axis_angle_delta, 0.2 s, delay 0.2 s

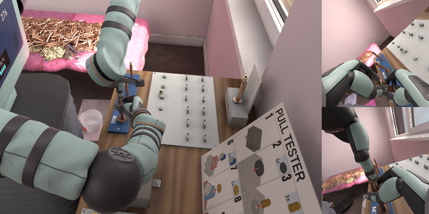R 322 62 80, -76 46 -45, 52 85 0, 3, tips 13 28 105, 13 51 105, 5 37 62. L 330 59 131, 0 0 -100, -2 -100 0, 11, tips 19 -23 104, 15 -54 106, 6 -38 53. Base. Camera 387 -512 668, 8 68 -72, 100 -8 4

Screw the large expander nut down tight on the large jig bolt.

right rotation: -0.99 0.06 0.09 0.1; gripper: 0.4; thumb: 0.0 -0.1 0.0; index: 0.0 0.1 0.0; middle: 0.0 0.0 0.0
left position: 0.0 0.0 0.0; rotation: 0.02 0.04 1.00 3.9; gripper: 1.3; thumb: -0.6 0.1 0.0; index: -0.1 -0.2 0.0; middle: 0.0 0.1 0.6
base: 0.0 0.0 0.0
